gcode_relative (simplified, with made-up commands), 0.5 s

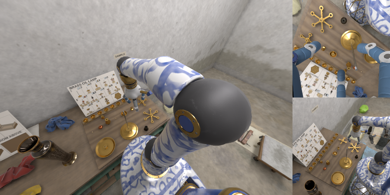R 332 -67 364, 1 -9 -100, -8 99 -9, 77, tips 0 -52 147, 38 21 147, -38 21 147. Base. Camera 3 104 826, 53 -40 -75, -60 -80 0

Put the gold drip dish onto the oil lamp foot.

G91 G1 X9.3 Y82.0 Z-22.4 A-13.0 B-1.4 C12.6 S33.1
M100 (thumb) 0.0 18.4 0.0
M100 (index) -16.8 -9.0 0.1
M100 (middle) 16.8 -9.0 0.1
